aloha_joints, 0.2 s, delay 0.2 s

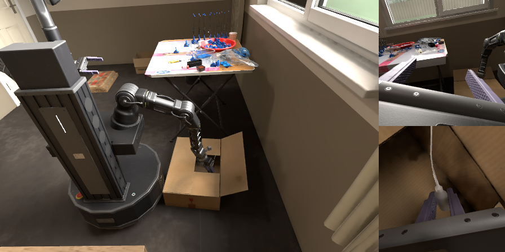R joints 94 82 12 76 21 -22 94, 99 -638 101, -1 -37 -93, -55 -77 31, 25. L joints 67 35 59 108 37 72 41, 463 103 792, -1 -100 -7, -93 3 -38, 110. Torso joints 227. Camera -875 -562 1296, 78 5 -62, 1 -100 -6
[1.168, 0.603, 1.038, 1.880, 0.653, 1.251, 0.710, 1.00, 1.637, 1.439, 0.206, 1.326, 0.373, -0.382, 1.643, 0.22, 0.227]

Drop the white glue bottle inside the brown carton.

[1.168, 0.604, 1.038, 1.880, 0.653, 1.251, 0.709, 1.00, 1.630, 1.473, 0.201, 1.278, 0.379, -0.366, 1.638, 0.48, 0.227]
